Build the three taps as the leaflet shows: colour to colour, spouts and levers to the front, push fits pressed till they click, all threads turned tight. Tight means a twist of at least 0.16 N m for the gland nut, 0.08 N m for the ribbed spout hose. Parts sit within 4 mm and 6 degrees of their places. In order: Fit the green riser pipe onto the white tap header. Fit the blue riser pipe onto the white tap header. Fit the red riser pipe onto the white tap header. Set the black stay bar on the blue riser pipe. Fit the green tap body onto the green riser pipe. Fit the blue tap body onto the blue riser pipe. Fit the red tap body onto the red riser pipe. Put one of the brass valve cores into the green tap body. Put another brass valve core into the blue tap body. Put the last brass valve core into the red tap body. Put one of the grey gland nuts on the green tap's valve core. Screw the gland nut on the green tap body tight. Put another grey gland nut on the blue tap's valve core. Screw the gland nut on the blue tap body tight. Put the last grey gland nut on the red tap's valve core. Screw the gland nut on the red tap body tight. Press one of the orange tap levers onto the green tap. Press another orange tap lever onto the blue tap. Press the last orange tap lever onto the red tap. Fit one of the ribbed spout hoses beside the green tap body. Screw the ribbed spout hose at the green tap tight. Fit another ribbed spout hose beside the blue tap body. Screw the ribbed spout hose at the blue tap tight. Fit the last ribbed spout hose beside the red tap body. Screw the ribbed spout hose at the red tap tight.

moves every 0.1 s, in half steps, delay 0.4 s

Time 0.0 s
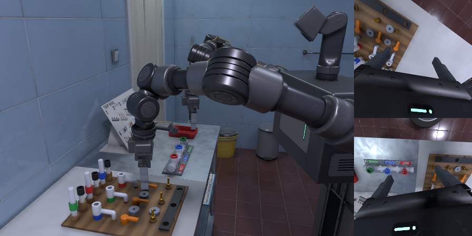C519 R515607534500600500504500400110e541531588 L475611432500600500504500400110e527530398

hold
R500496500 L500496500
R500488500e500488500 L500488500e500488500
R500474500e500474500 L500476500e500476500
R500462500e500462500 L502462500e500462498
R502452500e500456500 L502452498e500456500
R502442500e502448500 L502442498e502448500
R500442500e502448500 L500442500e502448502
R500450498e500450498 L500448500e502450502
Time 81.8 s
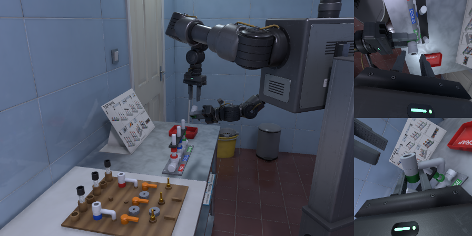C519 R517617593413519544546564562031e628567580 L521598596499600500421499561037e502508542

R511494506543492489500e515514499 L505510497500488500500
R509492504541490490500e512510501 L502506498500494500500
R509492504541490490500e514508503
R510494502537492492500e512506503
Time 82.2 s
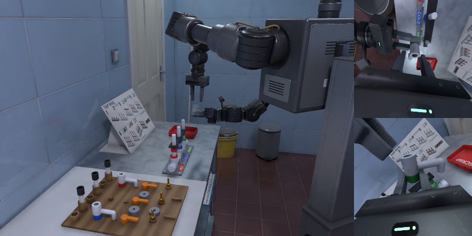C519 R519616594411513543544541580031e631571580 L524599594499600500409499542037e502508542

R510496502530494492500e509504504
R506496501522494494500e508502502
R504496501515496497500
R502498500509498498500
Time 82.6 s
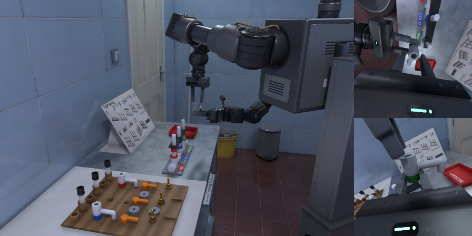C519 R520615595409508541542518589031e634573580 L524600594498600500408498539037e502509542

hold
hold
hold
hold
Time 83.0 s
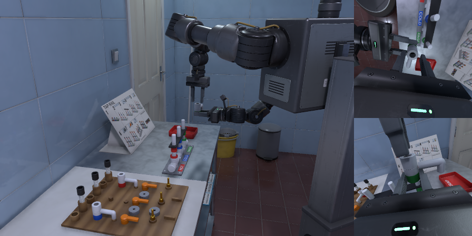C519 R522614596408505538538500592031e635574580 L524600594499600500408499539037e502509542

hold
hold
R500498498
hold
R502498498
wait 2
R500500500
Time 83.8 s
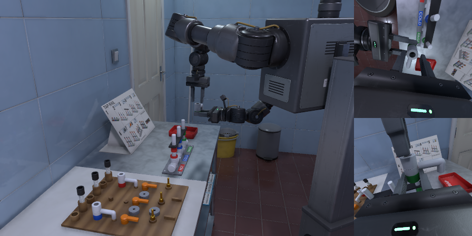C519 R522614595408505538538499592031e635574580 L524600594499600500408499539037e502509542

L500502500500500500507
L502506500
L502512500500500498500
L502520500
L502526500500502498500
L504532501500502498500
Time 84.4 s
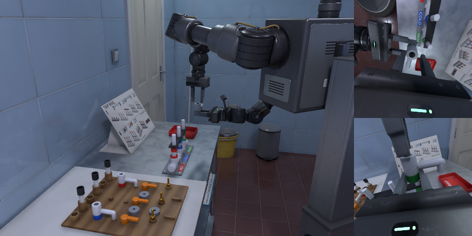C519 R522614595408505538538499592031e636574580 L524600594499600500408499539037e502509542

L502532500500502498500
L502532498
L500524498
L502518500
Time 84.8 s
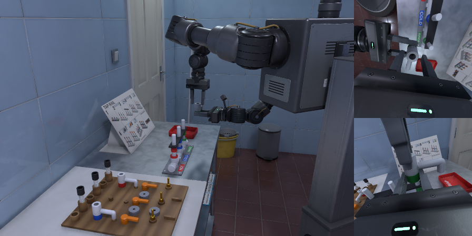C519 R522614595408505538538499592031e636574580 L525604594500600500408500539044e502511542

L500512500
hold
hold
hold
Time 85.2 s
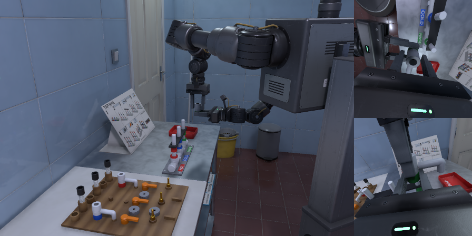C519 R522614595408505538538499592031e636574580 L525609594500600500408500540044e502516543

L500498500500500500460
L500498500500500500460
L500498500500500500460
L500500500500500500468
hold
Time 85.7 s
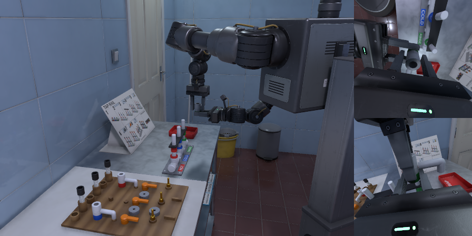C519 R522614595408505538538499592031e636574580 L525611594500600500408500540044e502517543

hold
hold
hold
R500500498500500500517
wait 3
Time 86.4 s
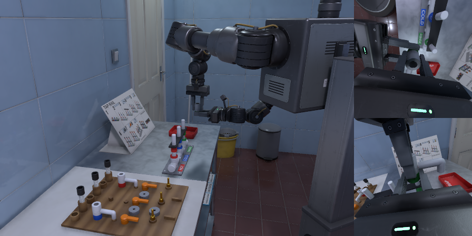C519 R522614595408505538538499592031e635574580 L525611594501600500408501540031e502517543

R507500497
R516498493
R531498488
R545496483e544514514
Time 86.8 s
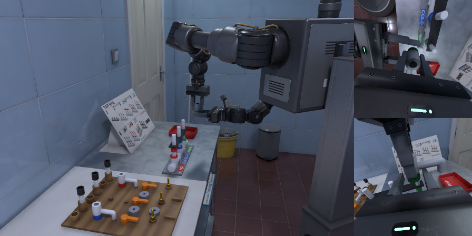C519 R522614595408505538538499592048e635574580 L525611594501600500408500540031e502517543

R561496485e561516519
R577494486500500498500
R591490497498500498500e585496535 L500498500500502500500
R600488511497500495500e601492536 L498500502500508500500
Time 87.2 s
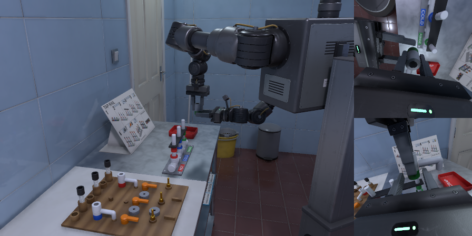C519 R526614594408505538538499592048e638574582 L525611594501600500408501540031e502517543

R604484531497500493500 L493502503500514500500
R609480546496500491500 L491502504500522500500
R610478559496500491500 L487502505500528500500
R609480565494500489500e618444534 L484504507500534500500
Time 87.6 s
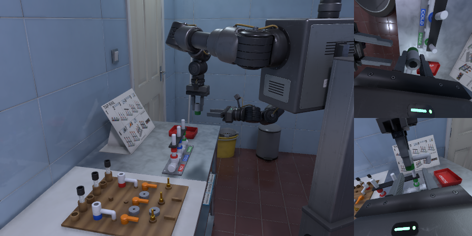C519 R541613592408507538538499592048e651575587 L525611594501600500409501541031e502517543

R608480568494500489500e619440526 L482506506500538500500
R610476569494500489500e614432521 L482506506502540500500
R612476569494500489500e607424515 L480504508502542500500
R612478569494500489500 L482504508502542500500
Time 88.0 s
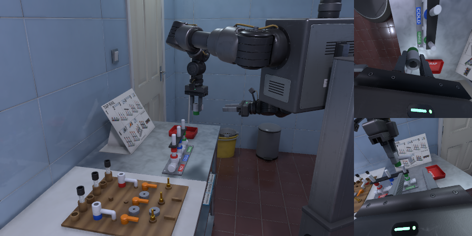C519 R562609601409514538539499592048e672568595 L523612595501600500416501555031e503516543

R610478569494500489500e608434491 L482504508500542500500
R612478569495500487500e606438482 L480506508500540500500
R603480563494500489500e588444480 L480504506500540500500
R591482554496500491500e569446482 L480504508502540502500
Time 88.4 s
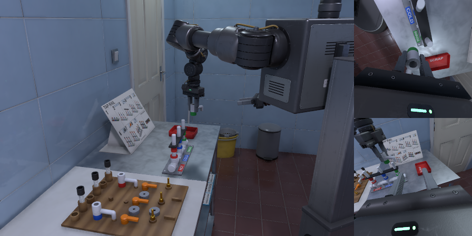C519 R584605615410522538539500592048e695556599 L519613597501600500434500575031e503516543

R571486542496500491500 L482506508502540502500e503506503
R550488531 L480506508500540500500e502510502
R532494521499500496500 L480508506500540500500e498514502
L480506508500542500500e502512502
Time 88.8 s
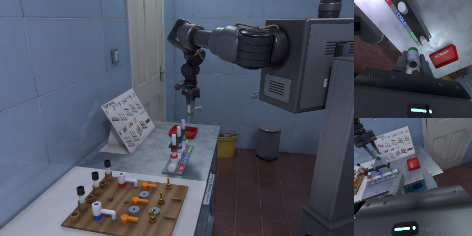C519 R605601628412531537539500592048e714543597 L515614598501600500458500591031e504515544

L482508508500542500500e503510505
L480512506500540500500e503514503
L482510508502536500500e500514502
L487512505502532500500e500516500
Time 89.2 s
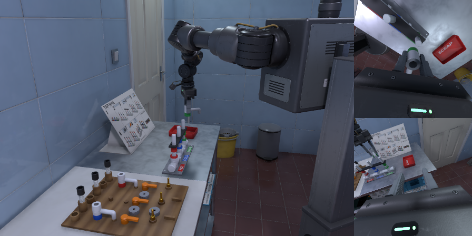C519 R614599634414534537539500592048e722537594 L512615600500600500484500599031e505517545

L489510504500526500500e503516503
L491512502500518500500e503514503
L493508503500512500500e501512504
hold
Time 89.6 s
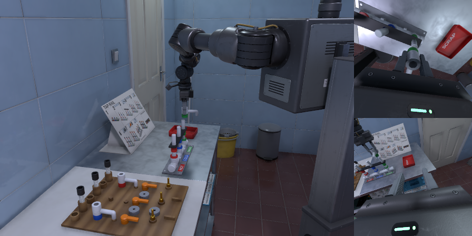C519 R614599634414535537539500592048e722536594 L508617601500600500508500600031e506519545

hold
hold
hold
hold
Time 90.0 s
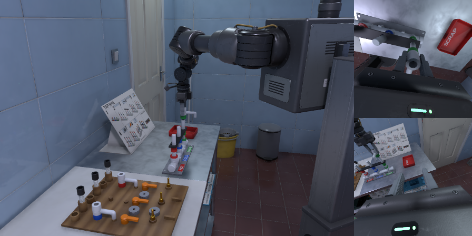C519 R614599634414535537539500592048e722536594 L506619602501600501522499597031e506522545

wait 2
L500502498
L500508498502500502500
L498512498
L498512500
L500512500
L502512500
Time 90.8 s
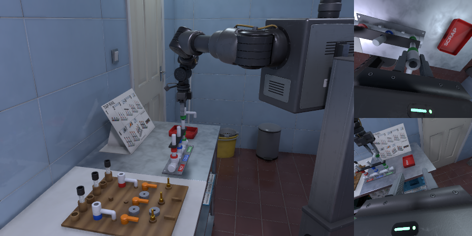C519 R614599634414535537539500592048e722536594 L506619602500600501522499597031e506522545

L500512500
L500512500
L500512500
L500512500
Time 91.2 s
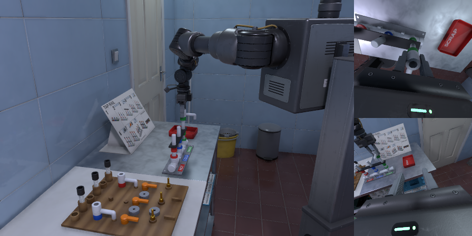C519 R614599634414535537539500592048e722536594 L506622602500600501522499597031e506524545

L500512500
L500512500
L500512500
L500516500
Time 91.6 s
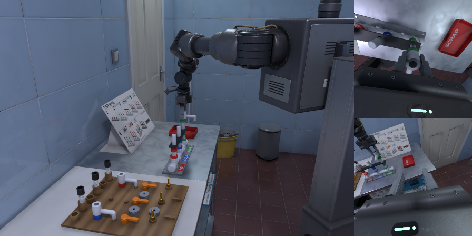C519 R614599634414535537539500592048e722536594 L506624602499600501522499597031e507526546

L500520500
L500524500
L500530500
L500534500
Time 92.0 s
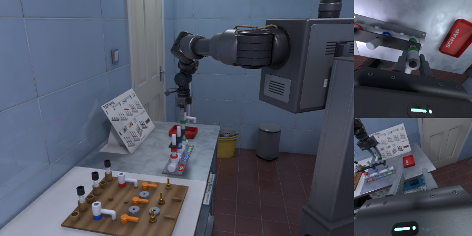C519 R614599633414534537539500592048e722536594 L506626602500600501522499597031e508527546

R497502505 L498538498
L500542500
R494504507 L497506505
hold
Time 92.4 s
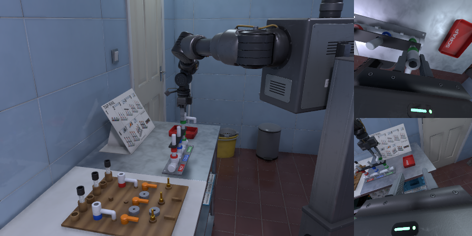C519 R615598633413534537539500592048e722536594 L506626602499600502522499598031e508528546

hold
hold
hold
hold
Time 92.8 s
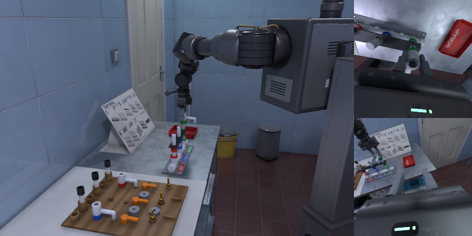C519 R615598633413534537539499592048e722536594 L506626602499600501522499598031e509528547

R500502502
L497504505
L497502505
L497498505
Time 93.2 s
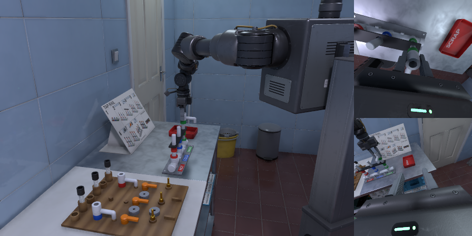C519 R614599633414534537539500592048e722536594 L506626602500600501522499598031e509528547

hold
hold
hold
hold
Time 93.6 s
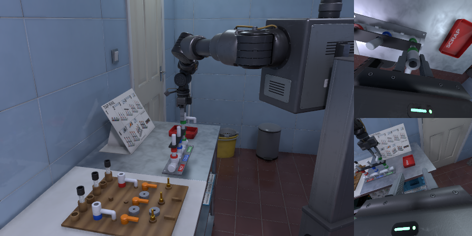C519 R614599633414534537539500592048e722536594 L506626602500600501522499598031e508528547

L497496505
L497494505
hold
L497492505
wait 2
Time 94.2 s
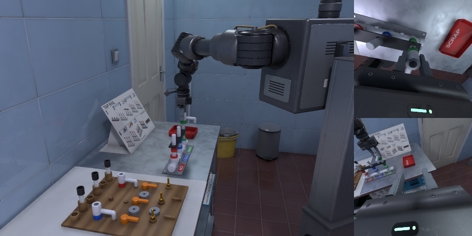C519 R614599633414534537539500592048e722536594 L506626602500600501522499598031e508528546

hold
L497490505
hold
L497488505
R500500500
hold
hold
L500500500500500500500
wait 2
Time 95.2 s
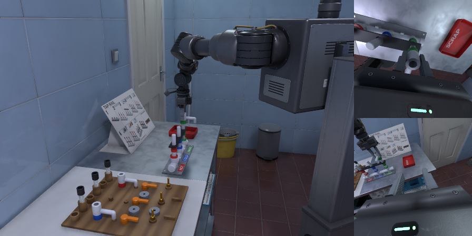C519 R614599634414535537539500592048e722536594 L506626602500600501522499598031e508528546

hold
L500500500500500500513
hold
hold
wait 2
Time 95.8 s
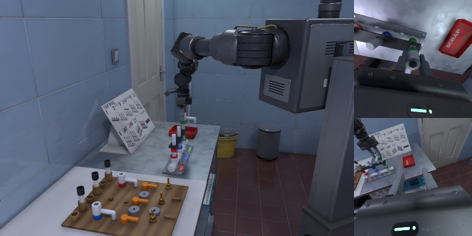C519 R614599634414534537539500592048e722536594 L506626602500600501522499598031e508528546

hold
L500492500
L498474502
L495452503
L494440499
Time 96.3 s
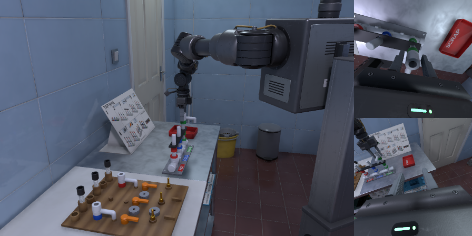C519 R614599634414535537539500592048e722536594 L506626602500600501522499598044e508528546

L493434486
L484434468
L470438449
L458452428500500500500
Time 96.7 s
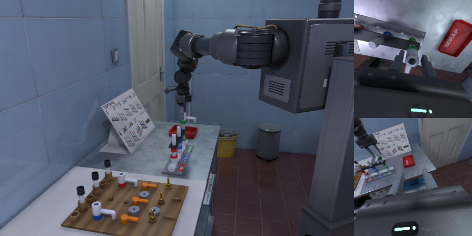C519 R614599634414535537539500592048e722536594 L506622603500600501522499598044e507525546

L447470407
L438488388e408474404
L432502379e412480395
L429508374e418490388
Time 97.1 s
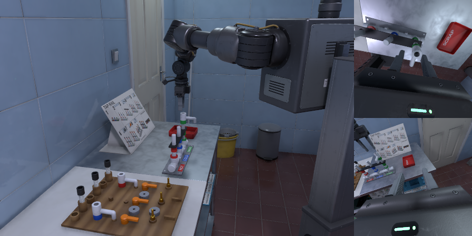C519 R614599634414534537539500592048e722536594 L503609598500600501522499598044e499515540

L430516372
L431518375
L431526376e442526381
L431532376500502500500e451534379
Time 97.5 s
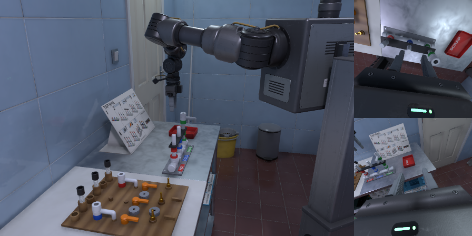C519 R614599634414534537539500592048e722536594 L492605577500600501522499598044e482509522

L432538379
L434544379e472538385
L434548381e480544385
L433552383
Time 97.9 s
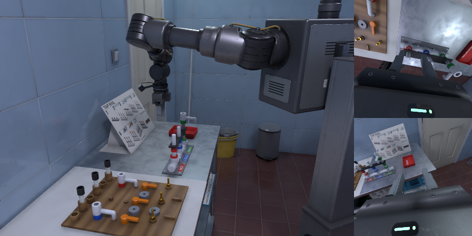C519 R614599634414534537539500592048e722537594 L478609553500600501522499598044e468511499

L435554384
L435556384
L435556384
L435556386500500502500
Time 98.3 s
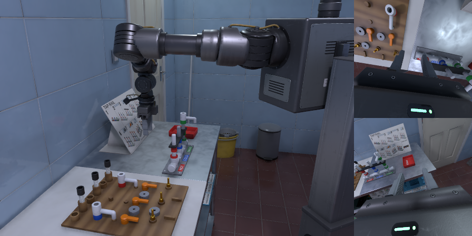C519 R614599633414534537539500592048e722536594 L467616532500600501523499597044e462518475

L437556386
L437558386
L435558384
L435558384
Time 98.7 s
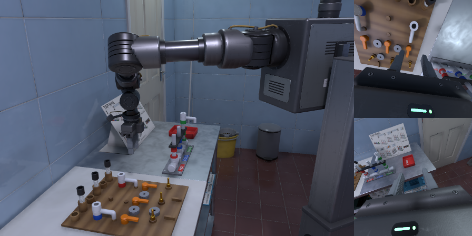C519 R614599633414535537539500592048e722536594 L452628507500600501523499597044e461524456

L438554390e506522481
L445546404e505524489
L456538421
L467528444500502502500
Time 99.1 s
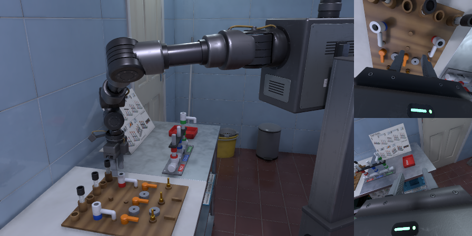C519 R614599633414535537539500592048e722536594 L440640484500600501523499597044e463527445

L479518463
L490508481
L497502493
hold
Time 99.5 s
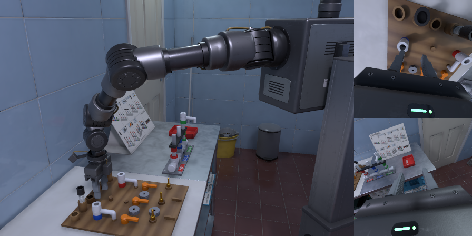C519 R614599633414535537539500592048e722536594 L429649464500600501523499597044e464532442

hold
hold
L500508500
L502518498
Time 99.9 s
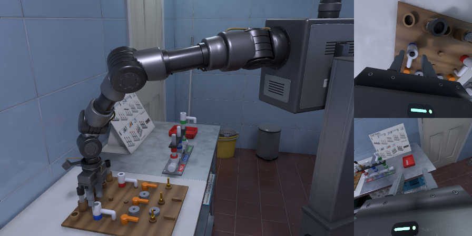C519 R614599634414535537539500592048e722536594 L426652460499600501524500597044e464533443

L502530498498500498500
L502538498
L500542498
L500542498
L502534498
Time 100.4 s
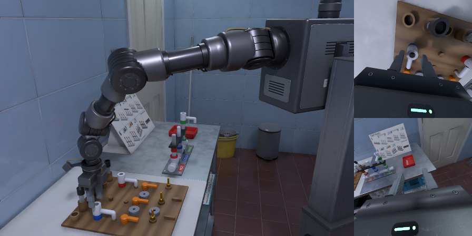C519 R614599633414535537539500592048e722536594 L426654459499600501524500597044e464534444

L502526498
L500514500
hold
hold
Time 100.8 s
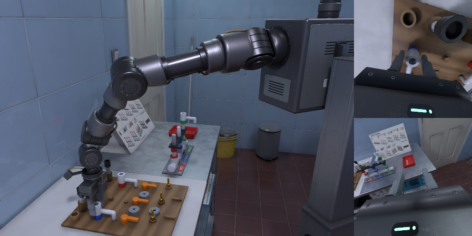C519 R614599634414535537539500592048e722536594 L426662459500600500524500597044e464540449

hold
L500498500500500500460
L500498500500500500460
L500500500500500500460
L500500500500500500460
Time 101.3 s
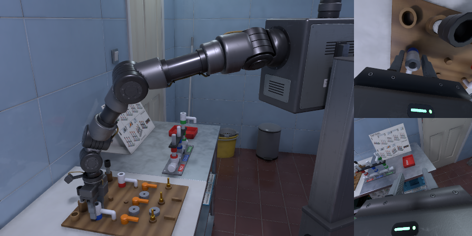C519 R614599634414535537539500592048e722536594 L426665459500600500524500597044e464543451

L500500500500500500490
L500500500500500500490
L500498500500500500490
L500484500
L500466500
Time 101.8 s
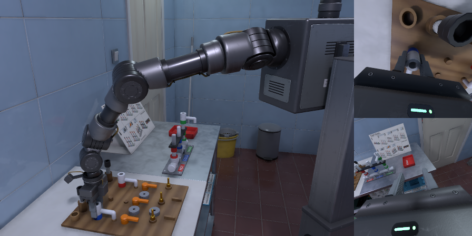C519 R614599634414535537539500592048e722536594 L426664459500600500524500597031e464543451

L502444502
L505428505
L514416519
L523410534
L535416555
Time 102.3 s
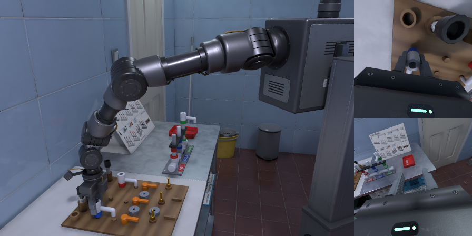C519 R614599634414535537539500592048e722536594 L426660459500600500524500597031e464541449

L546426571
L558442590
L565450604
L570456611
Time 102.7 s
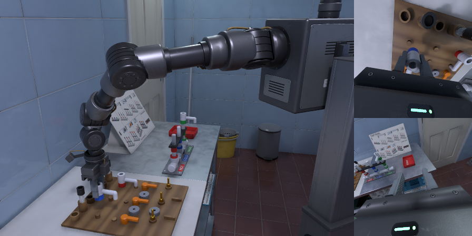C519 R614599633414534537539500592048e722536594 L429644464500600500524500597031e465530440

L570456611500498498500
L571456614
L570458609
L572460612
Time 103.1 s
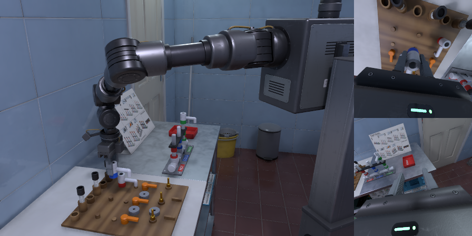C519 R614599633414534537539500592048e722536594 L439634479500600500524500597031e465527438

L572462612e487494596
L573464616e493494607
L571468614e499494610
L576474613e505498618
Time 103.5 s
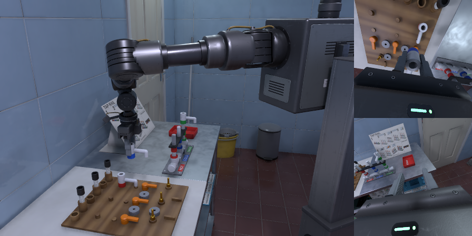C519 R614599633414535537539500592048e722536594 L454624503500600500523500597031e462527448

L574478612e512486623
L573480616500500500500e522482626
L573486616e531474632
L575492617e541478630
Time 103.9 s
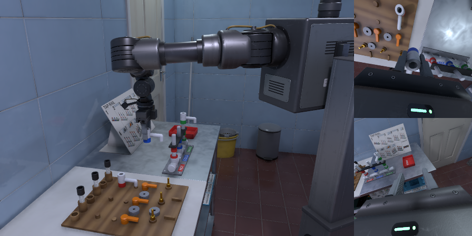C519 R614599634414534537539500592048e722536594 L468618526500600500523500597031e461526467

L573496614
L569504607
L561514595
L550520579
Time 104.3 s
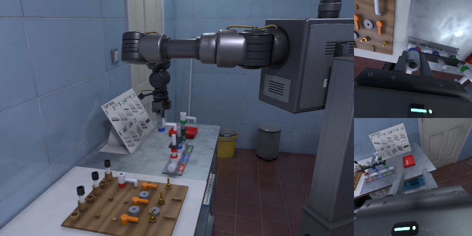C519 R614599633414535537539500592048e722536594 L482614548500600500523500597031e465523492

L540520562
L526520540
L517518526
hold
